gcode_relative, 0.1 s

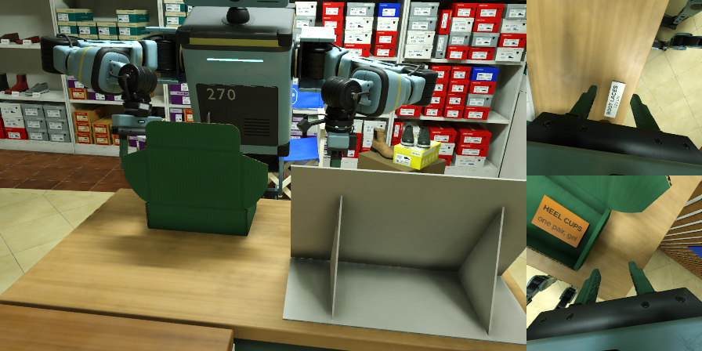R 500 -188 121, 27 0 -96, 67 -71 19, 50. L 461 303 103, 1 0 -100, -100 2 -1, 60. Base. Camera 1448 227 494, -92 -9 -37, -11 99 2

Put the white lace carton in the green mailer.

T2 G91 G1 X-3.3 Y17.6 Z-15.3
